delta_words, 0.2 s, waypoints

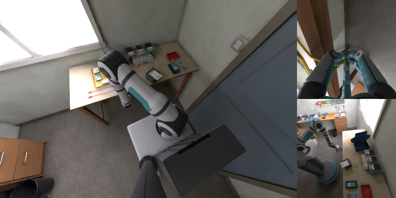R -227 904 474, -24 79 57, -58 35 -73, 4, tips 0 -10 146, 11 -3 146, 6 8 145, -5 8 145, -11 -4 146. Base. Camera 1692, 0 89 46, 100 0 0

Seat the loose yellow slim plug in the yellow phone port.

R right 1 up 13 near 3 tipnear 3 tipright 3 open 22t500526480i463511466m482473472r519472471l537510466 B500500500
